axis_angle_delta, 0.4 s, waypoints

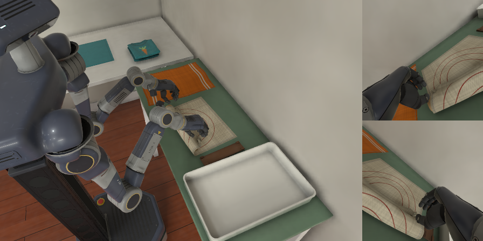R 487 -41 886, 16 2 -99, 98 10 16, 18, tips 15 30 125, 21 63 125, 4 64 125, -12 64 121, -28 66 109. L 464 204 886, 16 2 -99, -98 -10 -16, 18, tips 15 -30 124, 21 -63 125, 4 -63 125, -12 -64 122, -28 -65 110. Base. Camera 221 -670 1681, 21 66 -72, 93 -36 -6

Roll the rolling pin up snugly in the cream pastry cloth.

right position: -2.6 -0.2 1.4; rotation: 0.08 -1.00 -0.01 11.8; gripper: 1.9; thumb: 0.0 -0.1 0.0; index: 0.0 0.0 0.0; middle: 0.0 0.0 -0.1; ring: -0.1 -0.1 0.1; little: 0.0 0.0 0.0
left position: -2.6 -0.2 1.4; rotation: 0.07 -1.00 0.00 11.9; thumb: 0.0 0.0 0.0; index: 0.0 0.0 0.0; middle: 0.0 0.0 0.0; ring: 0.0 0.0 0.0; little: 0.0 0.0 0.0
base: 0.0 0.0 0.0
